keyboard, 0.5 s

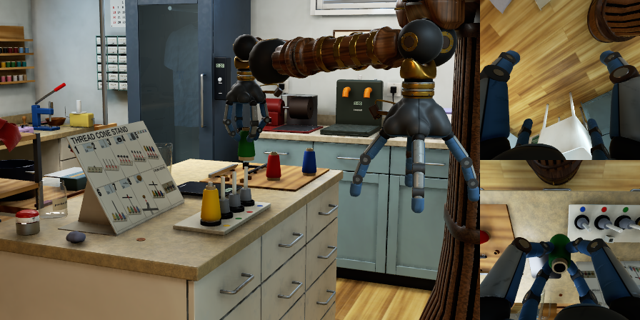R 21 294 2158, 0 100 1, -93 1 -38, 38, tips 0 -29 179, 29 0 178, 0 28 178, -29 0 179. L 334 279 1265, 0 100 0, 18 0 98, 195, tips 0 110 179, 110 0 179, 0 -110 179, -110 0 179. Base. Camera 1376, 0 17 99, 100 0 0

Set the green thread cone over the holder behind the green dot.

R> a38 r17 s137 x15 ring -1 -1 0
